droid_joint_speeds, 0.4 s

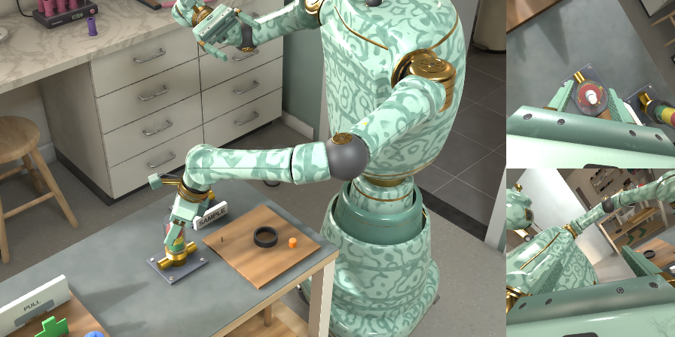R joints 47 44 -14 113 -70 97 -56, 387 -148 364, -33 94 -7, 87 28 -40, 110. L joints 97 30 -99 69 -112 65 -4, 684 178 107, 35 -19 -92, -47 -89 1, 61. Torso joints 259. Camera 939 1281 1141, -30 -73 -61, -92 38 -1

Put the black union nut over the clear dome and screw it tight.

[0.00, 0.00, 0.00, 0.00, 0.00, 0.00, 0.00, 0.00, 0.09, 0.40, -0.04, 0.68, -0.19, 0.01, 0.31, 0.45, 0.000]
